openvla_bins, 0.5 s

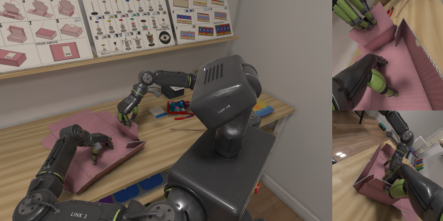R -166 61 939, -7 83 56, -74 33 -59, 0, tips 14 37 124, 21 48 125, 4 51 124, -13 52 121, -28 52 110. L -282 196 935, -3 81 59, -47 51 -72, 91, tips 15 6 124, 21 -99 126, 4 -100 125, -12 -100 122, -28 -100 105. Base. Camera 1466, 2 -82 -57

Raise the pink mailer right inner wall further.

131 126 131 126 127 130 0 129 128 128 128 128 128 128 129 129 128 127 128 128 128 128 128 128 128 128 128 128 202 128 128 128 128 128 128 129 128 128 128 128 128 128 128 128 128 128 128
